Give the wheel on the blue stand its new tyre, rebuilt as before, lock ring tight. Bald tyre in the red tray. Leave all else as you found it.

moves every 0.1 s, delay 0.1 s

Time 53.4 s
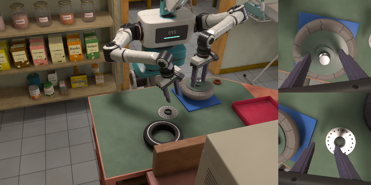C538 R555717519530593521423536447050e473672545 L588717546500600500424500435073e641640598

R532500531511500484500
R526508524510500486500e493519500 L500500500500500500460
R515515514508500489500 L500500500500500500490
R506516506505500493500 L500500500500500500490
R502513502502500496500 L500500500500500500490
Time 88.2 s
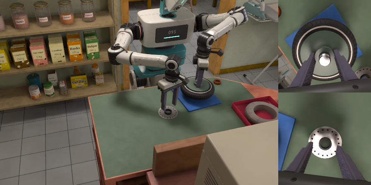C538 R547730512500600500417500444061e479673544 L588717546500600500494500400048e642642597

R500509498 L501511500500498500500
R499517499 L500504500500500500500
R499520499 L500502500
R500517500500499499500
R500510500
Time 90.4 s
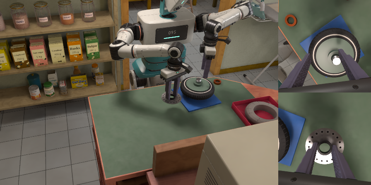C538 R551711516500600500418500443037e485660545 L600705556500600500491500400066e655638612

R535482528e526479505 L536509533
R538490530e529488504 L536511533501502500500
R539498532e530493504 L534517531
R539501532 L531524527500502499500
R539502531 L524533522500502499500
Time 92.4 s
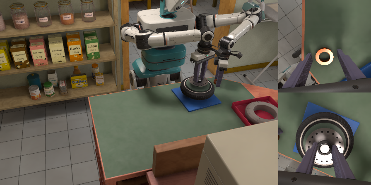C538 R588712546500600500418500443037e514656550 L627740580500600500485500401066e677656633

R500505500
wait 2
R500502500500500500524 L500500500500500500460
L500500500500500500460
L500500500500500500460
hold
R500502500 L500500500500500500460
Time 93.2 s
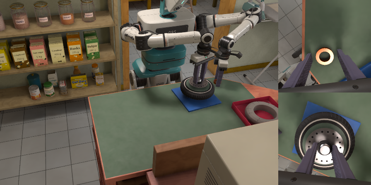C538 R588713546500600500418500443054e514656549 L627739580500600500485500401053e677656633

L500500500500500500460
L500500500500500500490
L500500500500500500490
R500493500 L500494500500499500490
R500481500 L500482500500498500500
R496477498502499498500 L500469499500495500500
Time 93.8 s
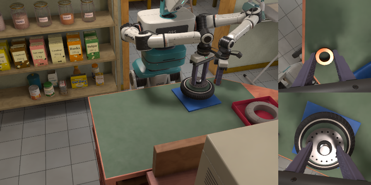C538 R588711546500600500418500443061e514654550 L627737580500600500486500401043e677655634

R490484493505500493500 L499458498500493500500
R484496489508500489489 L494453495500492500500
R480507486509500487500 L489454491501491499500e487476492
R479512485510500486500 L483459485501491499500e482473483
R479514485510500486500 L476466478500490500500e478475476
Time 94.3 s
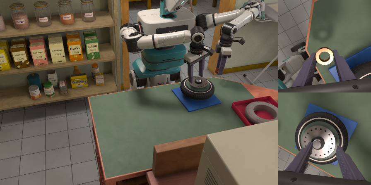C538 R581708541518598512420521444051e494662544 L623714577500600500501500400043e672644632

R479513486510500486500 L470476472500490500500e474478470
R479513486510500486500 L466486469500491500500e470483466
R481514486510500486500 L464494468500492500500e469487466
R485517489510500486500 L464499467499492500500
R491518494509500488500 L464502467499493501500
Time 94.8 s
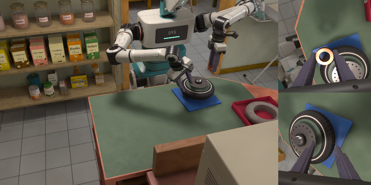C538 R571715534541587528429549450050e476675544 L607705563501600501517501401043e658636617

R496516498507500491500 L464503468499493501500
R500513500504500494500 L469502472499494500500
R501511500 L476501478499495500500
R500507500 L485501486
hold
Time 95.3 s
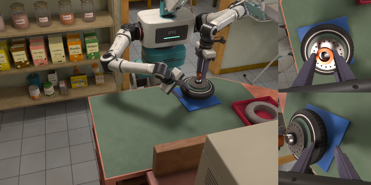C538 R568723532554576537438565456050e469685546 L590705547501600501529501404043e641635601

L500500499
hold
hold
L500503499
L501507499
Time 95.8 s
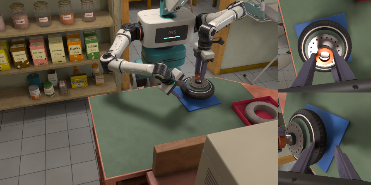C538 R568723532554576537438565456051e469685546 L588706545500600500529500404043e639635600

L501508500
L501507500
L500507500
L500506500500503500500
L501506500500523500500
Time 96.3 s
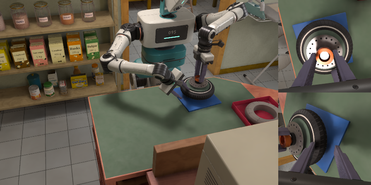C538 R568723532554576537438565456051e469685546 L588709545500600500527500404043e640637600

L501503500500544500500
L501503500500553500500
L501503500500555500500
L501503500500555500500
L501503499500555500500
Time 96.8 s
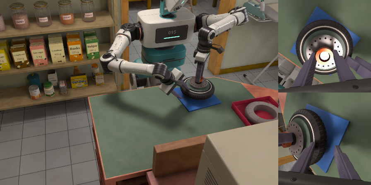C538 R568723532554576536438565456051e469685546 L588710546500600500447500415043e642642598

L501503499500556500500e503510496
L501503499500556500500
L501504499500555500500
L501504499500555500500
L501503499500556500500
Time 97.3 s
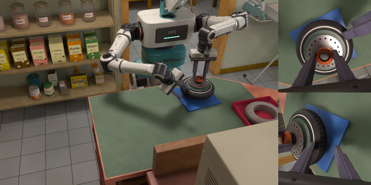C538 R568723532554576536438565456051e469685546 L588710546500600500401500514043e644649595

L501504499500556500500
L500504499500555500500
L500504499500555500500e501507498
L500504499500556500500
L500504499500556500500
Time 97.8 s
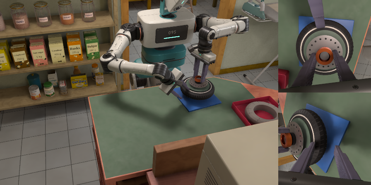C538 R568723532554576536438565456051e469685546 L588710546500600500462500593043e645653594

L500504500500555500500
L500503500500555500500
L500503500500556500500
L500503500500556500500
L500502500500555500500
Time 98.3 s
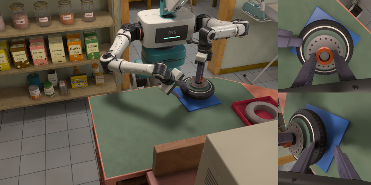C538 R568723532554576537438565456051e469685546 L588710545500600500561500579043e645658592

L500502500500555500500e501505499
L500501500500556500500
L500501500500552500500e500496501
L500501500500532500500
L500501500500512500500
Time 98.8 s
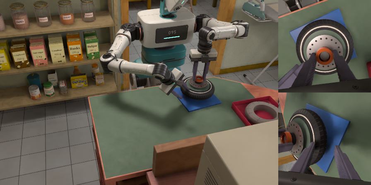C538 R568723532554576537438565456051e469685546 L588710545500600500600500502043e645658592

hold
hold
L500501500500499500515
L500501500500497500500
L500501500500496500500
L500501500500492500500
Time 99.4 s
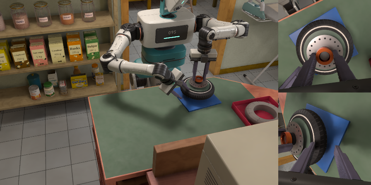C538 R568723532554576537438565456051e469685546 L588710545500600500600500502043e645658592

L500501500500474500500e500494502
L501500500500455500500
L501499500500447500500
L500500500500446500500
L500500500500446500500e500490504
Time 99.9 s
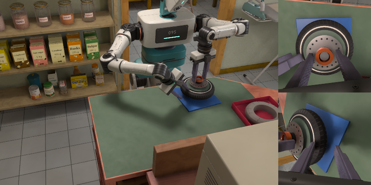C538 R568723532554576537438565456051e469685546 L589710545500600500576500565058e645655593

L500500500500446500500
L500500500500446500500
L500500499500446501500
L500500499500446500500
L500500500500446500500
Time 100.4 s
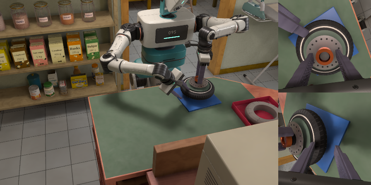C538 R568723532554576537438565456051e469685546 L589710545500600500483500599058e645650594

L499500500499446500500e498488505
L500500500500446500500
L500500500500447500500
L501500500500446500500
L500500500500446500500
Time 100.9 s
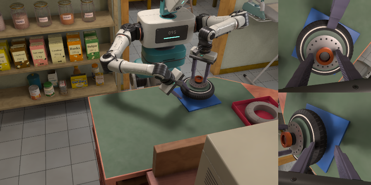C538 R568723532554576537438565456051e469685546 L588710545500600500407500537058e643645597

L500500500500446500500e495487504
L500500500500446500500
L500500500500446500472
L500501500500446500500
L500500500500450500500
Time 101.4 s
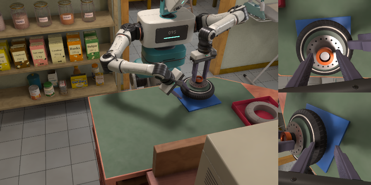C538 R568723532554576537438565456051e469685546 L588710546500600500415500447058e642640599

L500500500500469500500
L501500500500493500500
L501500500500522500500
L501500500500544500500e503508496
L501500500500553500500
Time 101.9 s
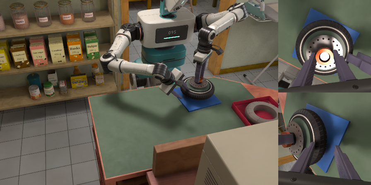C538 R568723532554576537438565456051e469685546 L588710545500600500437500422044e641638599

L500500500500555500500
L501500500500555500500
L501500500500555500500
L501500500500555500500
L501500500500555500500e502508497
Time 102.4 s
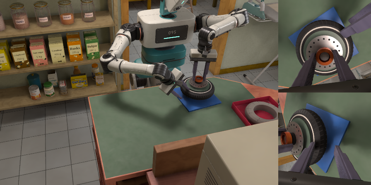C538 R568723532554576537438565456051e469685546 L588710545500600500403500525044e644646596

L501500500500554500500
L501500500500554500500
L501500500500555500500
L501500500500555500500
L501500500500555500500
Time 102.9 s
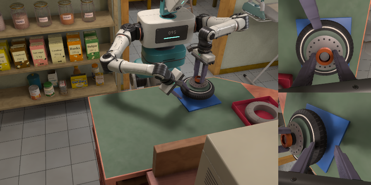C538 R568723532554576537438565456051e469685546 L588710545500600500473500596044e645651594

L501500500500555500500e501506498
L501500500500555500500
L501500500500555500500
L501500500500554500500
L501500500500554500500
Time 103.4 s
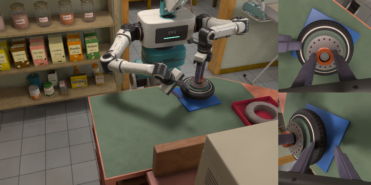C538 R568723532554576537438565456051e469685546 L588710546500600500570500572044e645656593

L501500500500555500500
L500500500500555500500e500504498
L500500500500555500500
L500500500500551500500
L500500500501532500500
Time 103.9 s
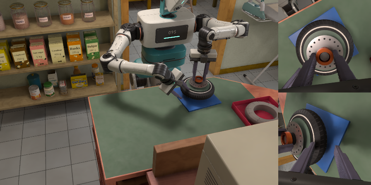C538 R568723532554576537438565456051e469685546 L588710546500600500599500486044e646658592

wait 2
L500500500500500500500
hold
L500500500500500500514
L500500500500499500500
L500500500500498500500
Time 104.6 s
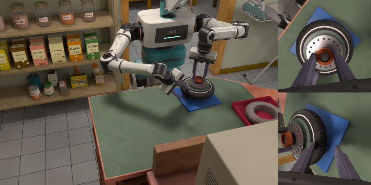C538 R568723532554576537438565456051e469685546 L588710546500600500592500460044e645659591

L500500500500496500500
L500500500500492500500
L500500499500474500500
L500500499500455500500
L500500500500448500500e500492503
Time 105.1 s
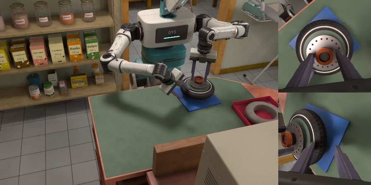C538 R568723532554576537438565456051e469685546 L588710545500600500600500498058e645658592

L500500500500447500500
L501500500500446500500
L500500500500446501500
L500500500500446501500
L500500500500446500500e499489503
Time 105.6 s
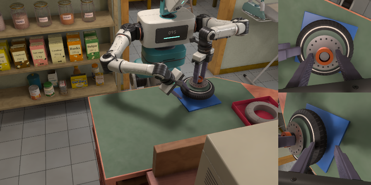C538 R568723532554576537438565456051e469685546 L588710546500600500553500585058e645655593

L500500499500446500500
L500500500500446500500
L500501500500446500500
L500500500500446500500
L500500500500446500500e497489504
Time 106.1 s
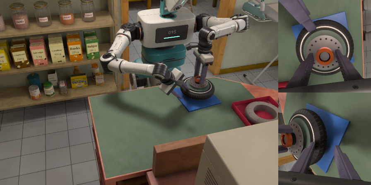C538 R568723532554576537438565456051e469685546 L588710545500600500455500589058e645650595

L500500500500446500500
L500500499500446500500
L500500500500446500500
L500500500500446500500
L500500500500446500500e496487505
